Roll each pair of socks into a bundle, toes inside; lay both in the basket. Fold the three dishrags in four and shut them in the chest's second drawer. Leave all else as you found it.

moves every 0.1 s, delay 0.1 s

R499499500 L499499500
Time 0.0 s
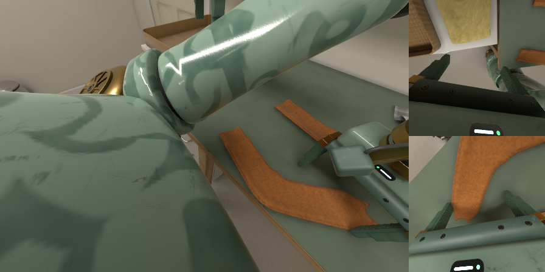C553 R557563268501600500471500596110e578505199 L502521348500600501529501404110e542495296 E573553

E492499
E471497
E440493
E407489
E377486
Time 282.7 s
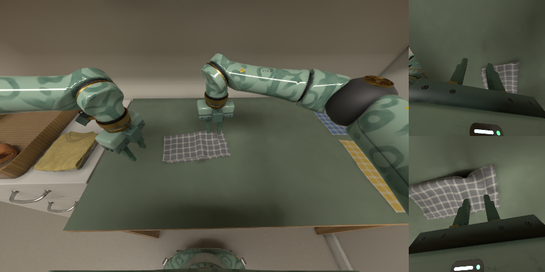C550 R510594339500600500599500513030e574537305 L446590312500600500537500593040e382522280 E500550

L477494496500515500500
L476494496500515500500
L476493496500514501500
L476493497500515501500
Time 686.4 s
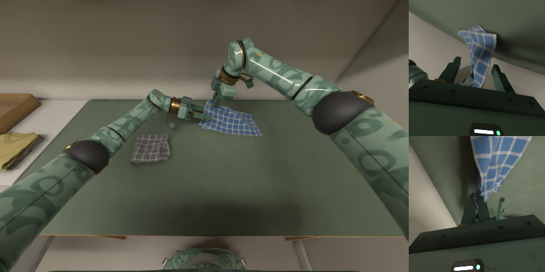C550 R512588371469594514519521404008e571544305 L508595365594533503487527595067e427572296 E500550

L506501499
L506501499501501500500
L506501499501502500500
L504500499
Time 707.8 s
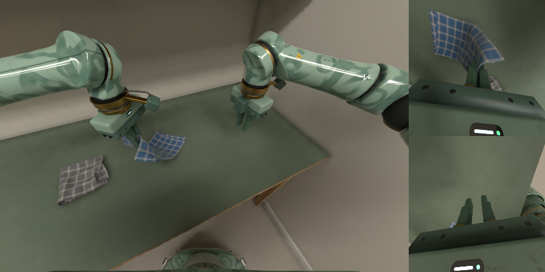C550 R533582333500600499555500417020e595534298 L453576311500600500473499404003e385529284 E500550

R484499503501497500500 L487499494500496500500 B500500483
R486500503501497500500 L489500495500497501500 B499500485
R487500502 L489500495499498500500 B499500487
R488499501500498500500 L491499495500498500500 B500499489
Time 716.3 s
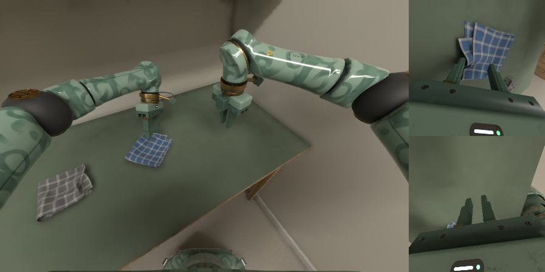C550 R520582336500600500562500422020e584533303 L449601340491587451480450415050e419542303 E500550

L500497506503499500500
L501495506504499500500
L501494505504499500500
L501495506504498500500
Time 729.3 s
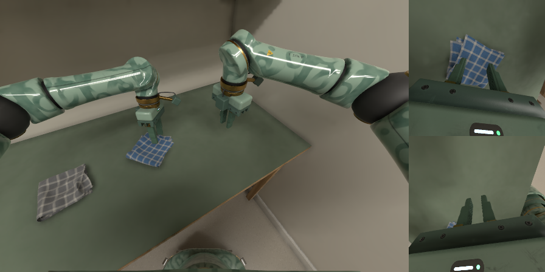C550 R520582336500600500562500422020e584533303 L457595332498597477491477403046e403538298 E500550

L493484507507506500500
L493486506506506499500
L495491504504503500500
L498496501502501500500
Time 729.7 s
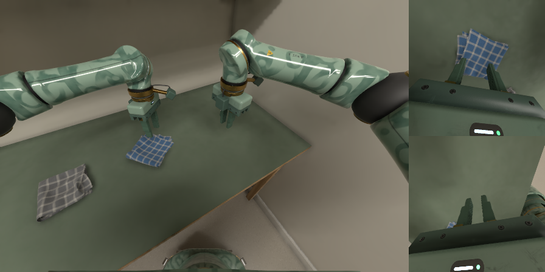C550 R520582336500600500562500422020e584533303 L454589335497599486483486403046e400536296 E500550

hold
hold
R499501500500505500500 L499500499500493500500
R499502500500510500503 L497501499500485501500
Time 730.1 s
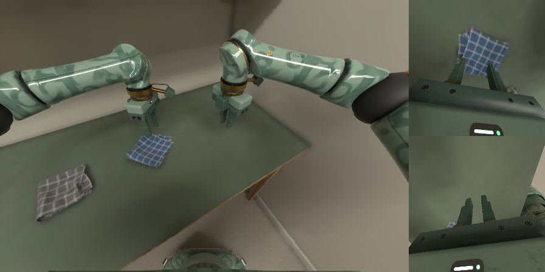C550 R520582336500600500562500421020e584533303 L454589335497599487483487402046e399535296 E500550

R498503500501512500500 L496501499500482501500
R498503500501511500505 L496501498500482501500
R498503500501511500500 L496501498501482501500
R499503501500512500500 L496501499501482501500
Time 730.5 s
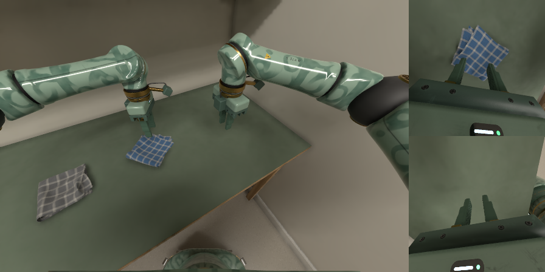C550 R520584337500600500548500412025e584535303 L453589335499599487509487401046e398534294 E500550

R499503500500512500500 L496501499500482501500
R499503500501511500500 L496501499500482500500
R498503500501511500500 L496501499501482500500
R498503500501512500504 L495501499501482501500
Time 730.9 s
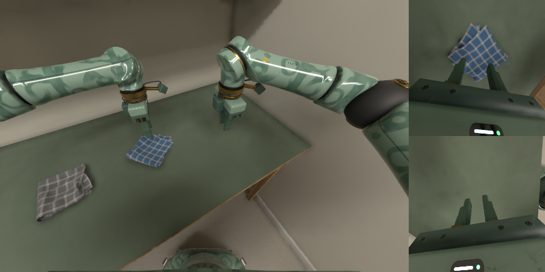C550 R519585337500600501532501405025e583537303 L451590335502599488535488407046e395533293 E500550

R498503500500512500500 L496501498500482501500
R499503501500512500505 L496501499500482501497
R499503501501512500500 L496500499501482501500
R499503500501511500507 L496501499501482501500
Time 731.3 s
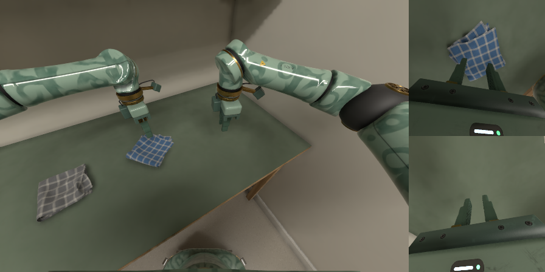C550 R519587337500600502515502401028e582539303 L449591335504599490558489419043e393532291 E500550

R499503500500511500500 L496501498501482501500
R499503500500512500500 L496501499500482501500
R498503500501512500500 L496501499500482500500
R498503500501511500503 L495501499501482501500
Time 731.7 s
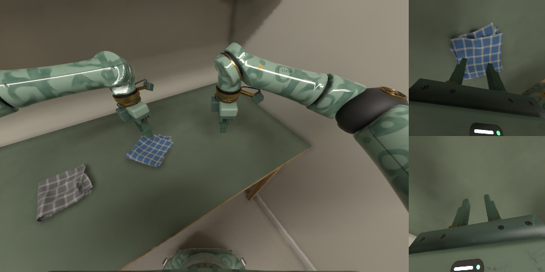C550 R518588338500600502498502400032e581541303 L447591334505600492578491438043e391531289 E500550

R499502500501511500500 L495500499501482501500
R499503500500512500500 L496500499500482501500
R499503500500512500500 L496501499500482500500
R498503501500512500503 L496502499501482501500
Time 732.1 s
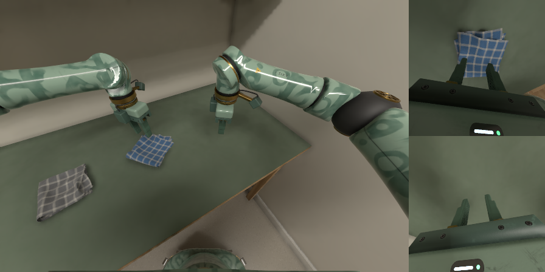C550 R517590338501600503481503402035e581543303 L445592334506600494591492460043e389530288 E500550

R498503500501512500500 L496501499501482501500
R499503500501511500500 L496501498500483501500
R499503501501511500500 L495501499500482501500
R499503501500512500503 L495501499501482501500
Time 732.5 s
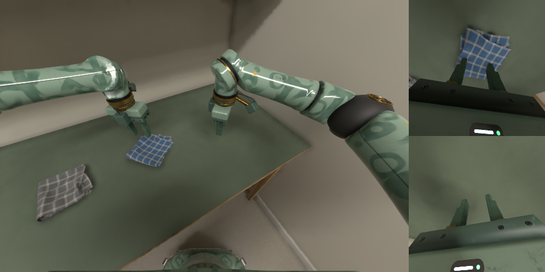C550 R517591338502600504465504406038e580545303 L444593334506600497599493485043e387529286 E500550

R499503500500512500500 L495501499501482501500
R499503500501511500500 L496501499501482500500
R499503500501511500500 L496500499500482500500
R499503500500511500500 L496501499500483501500
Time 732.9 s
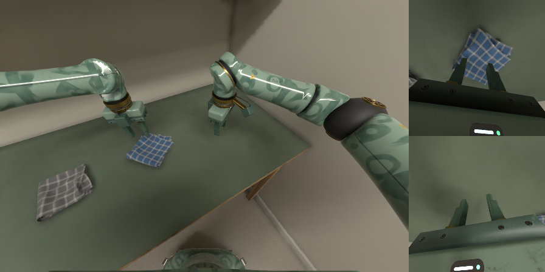C550 R516593339502600504450505414041e579547303 L442593334506600500599494512043e386528285 E500550

R499501500500507500500 L497500499500490501500
hold
L500499499
hold
hold
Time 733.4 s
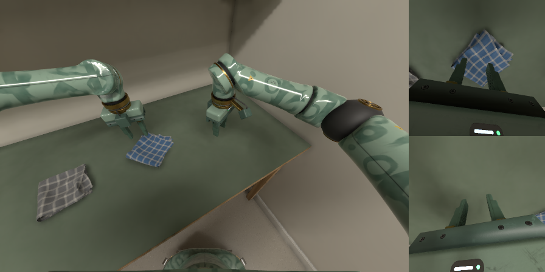C550 R516593339503600504443505418041e578548303 L441594334505600501597495524043e385527284 E500550

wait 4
B499502504
B495508516
B490515533
L498499498 B484523549
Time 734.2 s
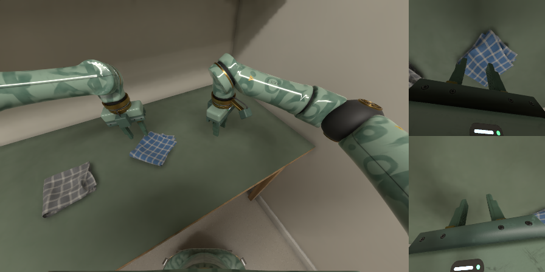C550 R516594339502600504443505418041e579547303 L440593333505600500597495524043e386527285 E500550

B480528561
B477531567
L500499499 B477532569
B479530565
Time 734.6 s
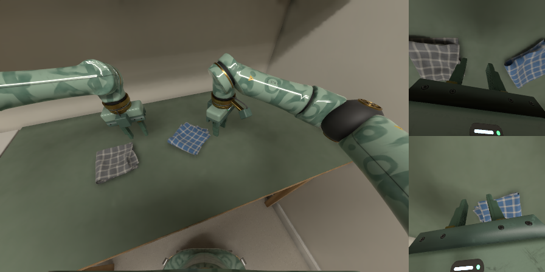C550 R516593339503600504443505418041e582548302 L441593333505600500597495524043e389527288 E500550

B482527557
B485521545
B491513528
hold
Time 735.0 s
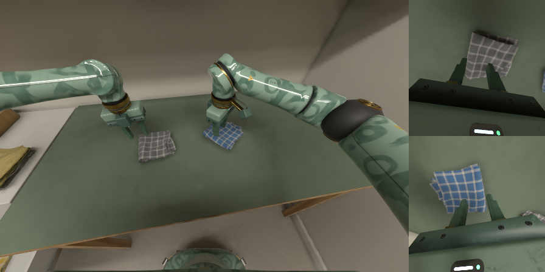C550 R516593339503600504443505418041e580548303 L441594334506600501597494524043e388527286 E500550

hold
hold
hold
hold
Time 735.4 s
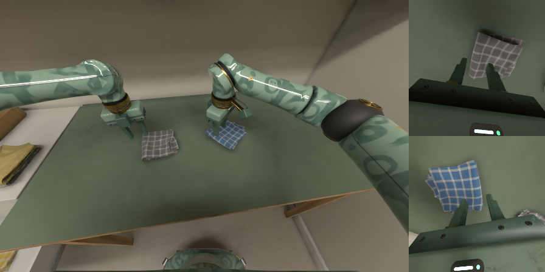C550 R516593339503600504443505418041e578548303 L441593333505600500597495524043e385527284 E500550

hold
hold
R502507500500501500500 L502507498
R505515500500502500500 L504514496
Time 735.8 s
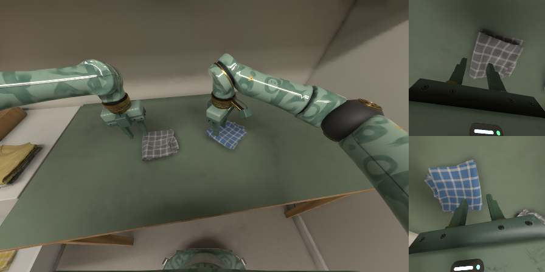C550 R516594339503600504443505418041e578548303 L441594334505600501597495524043e385527284 E500550

R507520501500503500500 L506518495
R506518501500503500500 L506516495501500500500
R503515500 L503513496
R501511500 L501511498
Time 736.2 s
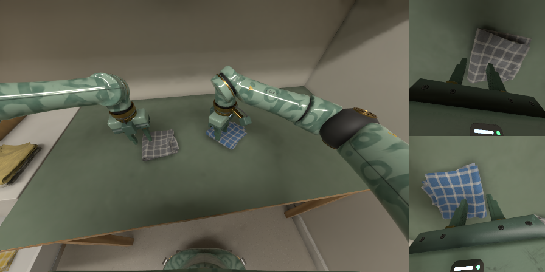C550 R518601339503600504440505421041e579552302 L443601332505600501597495523043e386530285 E500550

R500510500 L500510499
R500509500 L500509500
R500510499 L500508500
R500509499 L500508500
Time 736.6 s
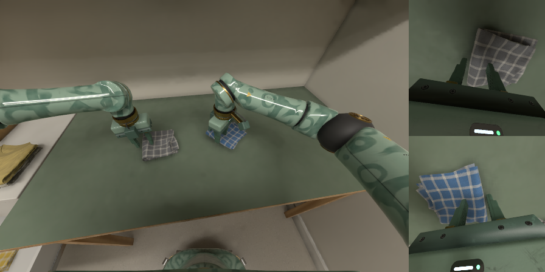C550 R518606339503600504439505421041e579555301 L443605332505600501597495523043e386533285 E500550

R500505500 L500505499
R500501500
hold
hold
R500500499 L500500500
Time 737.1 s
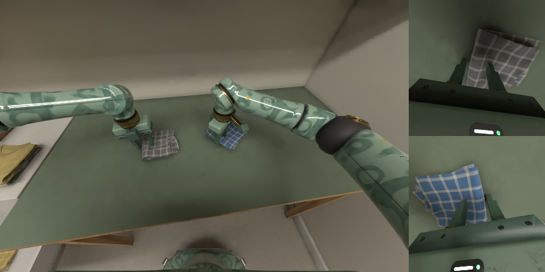C550 R518608340503600504439505421041e579557301 L443607332505600501597495523043e386534285 E500550

R500502499 L500501500
R501503500 L500502500
R501503500 L500502499
L500502499
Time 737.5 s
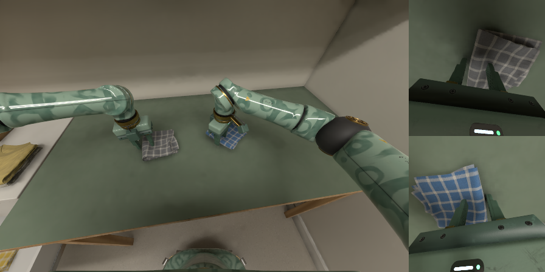C550 R519609340503600504440505421041e579557301 L443608332505600501597495523043e386534285 E500550

R500502499
R500502499 L500501500
R500502500 L501502500
R500502500500501500496 L501502500500500500494
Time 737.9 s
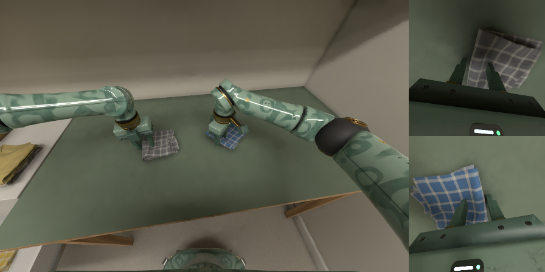C550 R519610340503600504440505421041e579558301 L443608332505600501597495523043e386535285 E500550

R501502501 L502502500
R502502502500500500492 L502502500500500500495
L502501500
R501502501500500500494 L502501500500500501493
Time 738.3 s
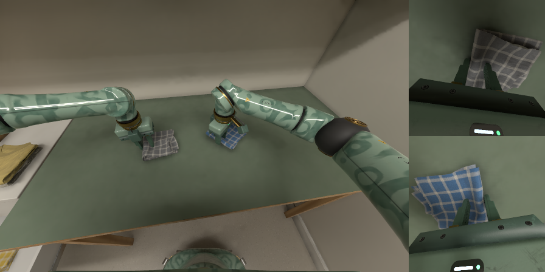C550 R519610340503600505439505421031e579558301 L444609332505600502597494523032e387535286 E500550

R502502502 L503501500
R502502502499500500495 L502502500500500500496
R502502502 L503502500
R502502502500500500494 L503501500499500500493
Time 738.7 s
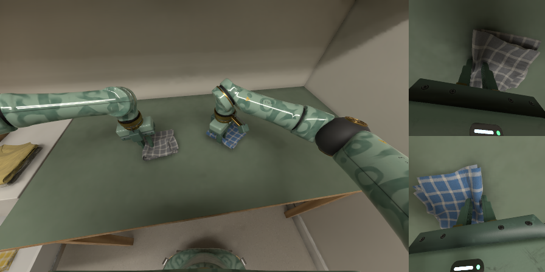C550 R520610341503600504439505421021e579557301 L445609332505600502597494523021e387535287 E500550

R503502503 L503501500
R503502503500500500494 L503502500500500500495
hold
L502501501
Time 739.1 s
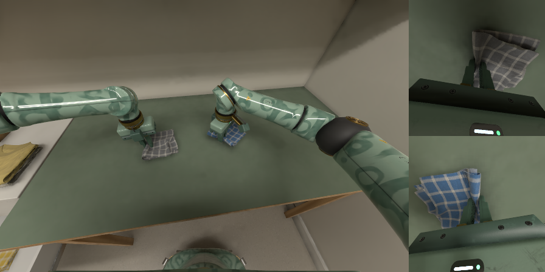C550 R520610342503600504439505421012e579557301 L446609332505600501597495523012e388535287 E500550

hold
R501502501500500500496 L501502500500500500495
L501502500
L501502501
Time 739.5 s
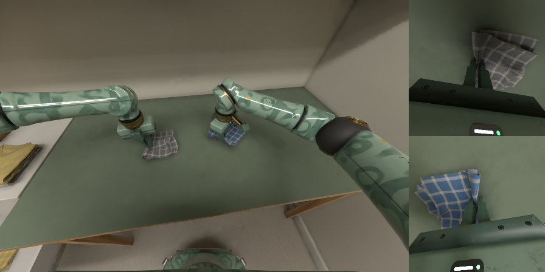C550 R520610342503600504439505421007e579557301 L446608333505600501597495523007e388535288 E500550

hold
R501503502
L501502501
R501502501 L501501501
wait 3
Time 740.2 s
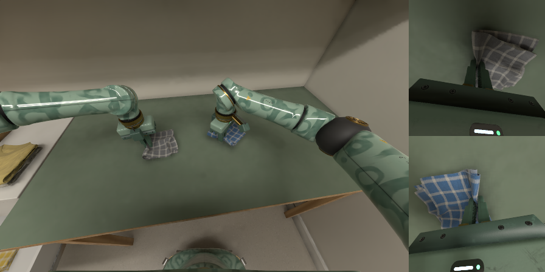C550 R520610342503600504439505421007e579557301 L446608332505600501597495523006e388535288 E500550

R501503502
hold
hold
R501502501 L501501501
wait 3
R501503502 L500502501500500500490
hold
hold
L498503501
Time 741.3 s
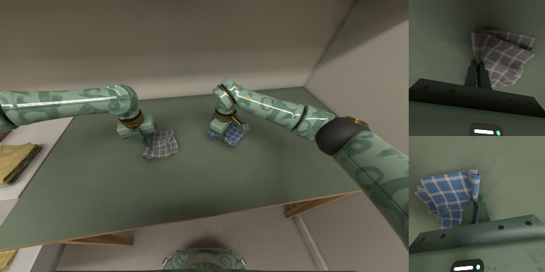C550 R520610342503600504439505421007e579557301 L446607333506600501597494523003e388534288 E500550

hold
R501502501
L499502500
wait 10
R500503501
hold
hold
R501502501
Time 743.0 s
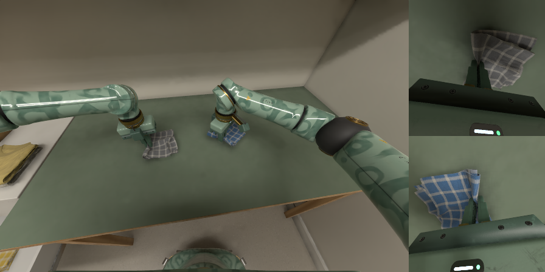C550 R520610342503600504439505421007e579557301 L446607332505600501597494523003e388534288 E500550

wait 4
R500503501 L498501501
hold
L499502501
L499502500
R501502501
hold
hold
hold
R500503501
hold
hold
hold
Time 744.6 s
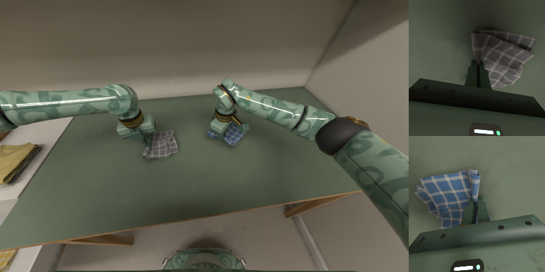C550 R520610342503600504439505421007e579557301 L446607332505600501597495523003e388534287 E500550

R501502501
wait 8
R500501501 L499501500
L499500500
R501500501 L499499500
R501498501 L499497500
R500496501 L500496500
R500494500501500500495 L500494500
R500493500 L500493500
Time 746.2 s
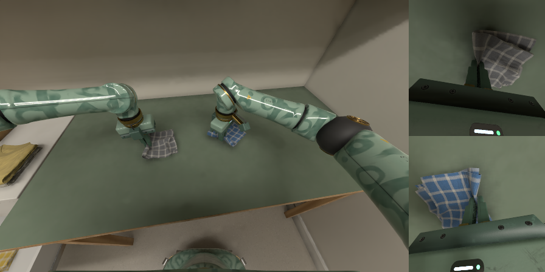C550 R520609342503600504439505421006e579557301 L446606332505600501597495523003e388534287 E500550

R501491500500500500500 L501492500
R501489501499500501500 L502490500500500501500
R502487502498500501500 L503488500500500502500
R502487501 L503488500499500502500
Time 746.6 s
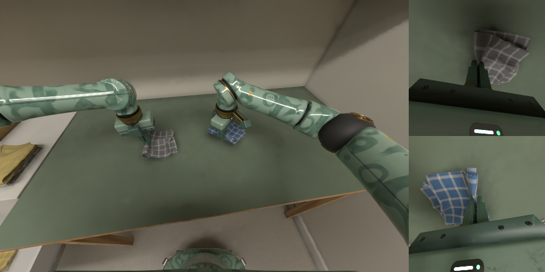C550 R520605342503600504439505421004e580555301 L446603332504600501597495523003e388532287 E500550

R501486501499501501500 L502488500499501502500
R501486501499501501500 L502488500
R502487501499500501500 L503488500500500502500
R502488501499500501500 L503489500
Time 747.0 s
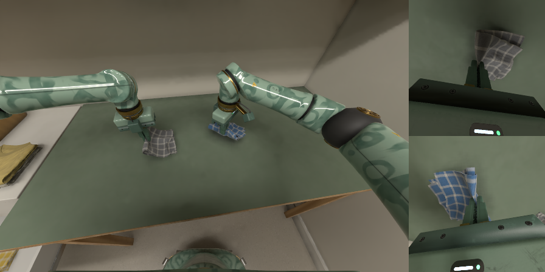C550 R521600343501600502439502421004e580551302 L447598333502600500597498523003e390529288 E500550

R501492501499500501500 L501493500
L500497499499500501500
hold
L500499500500500500500
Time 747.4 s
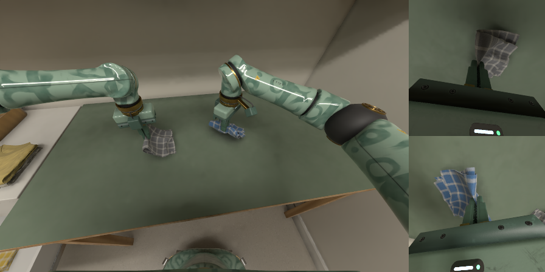C550 R522597343500600500439500421004e581549302 L448595333500600500597500523003e391527289 E500550

hold
L500500499
R500498499 L501499499
R503492502 L505492500
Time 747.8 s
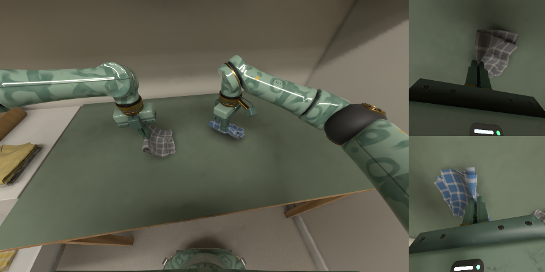C550 R522597343500600500439500421004e581549302 L448595333500600500597500523003e391527289 E500550

R505485505 L509484502
R506481507 L511481502
R506481506 L511481502
R506480506 L511481502
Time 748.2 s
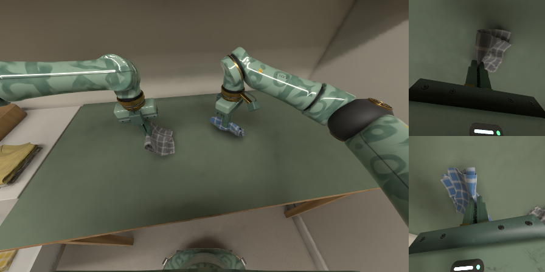C550 R523592345500600500439500421004e581546303 L451590333500600500597500523003e393524290 E500550

R506480506500499500500 L511481501
R505480504 L510480500501501499500
R504480501500498499500 L509480498501502499500
R503480499500498499500 L508480497500502500500
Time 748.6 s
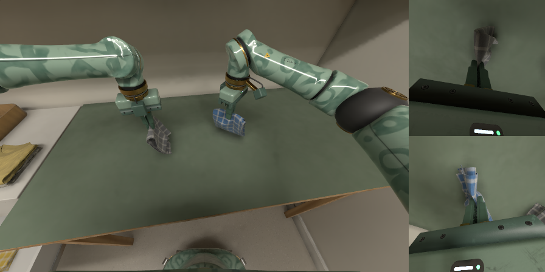C550 R525583348500600500440500420004e581540303 L455582334500600500597500523003e396519291 E500550

R503479499500497500500 L509480497
R504480499 L509480498500502500500
R504481499500497500500 L508481498500503500500
R503487497500491500500 L505487498500504500500
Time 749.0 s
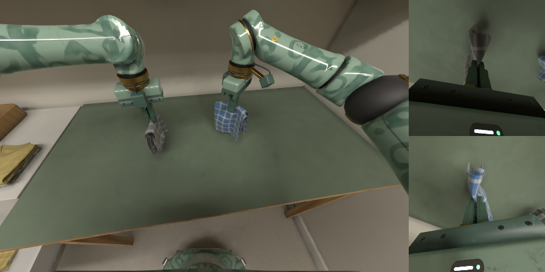C550 R527575348500600500442500418004e582534303 L459574333500600500598500521003e398514292 E500550

R503494495500485500500 L502494498500506500500
R504498494500483500500 L501498498500508500500
R504498493500483500500 L501498498500509500500
R504498493500483500500 L501498498500509500500
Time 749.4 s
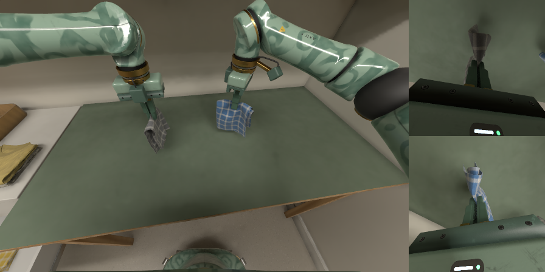C550 R528572346500600500457500410004e584531303 L460571333500600500599500512003e399513292 E500550

R503498493500482500500 L502498498500508500500
R503498493500482500500 L502498498500508500500
R504498493500483500500 L501498498500508500500
R504498493500483500500 L501498498500508500500
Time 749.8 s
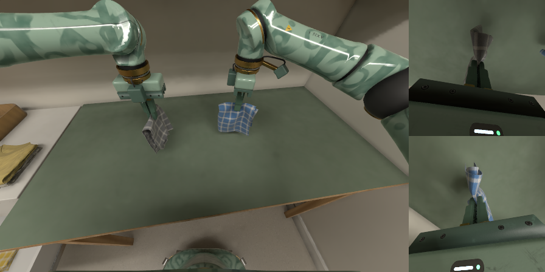C550 R530571343500600500482500402004e587530302 L461570332500600500600500500003e400513292 E500550

R503497493500482500500 L501498498500508500500
R503497493500482500500 L501498498500509500500
R504498494500483500500 L501498498500509500500
R503498494500483500500 L501497498500508500500
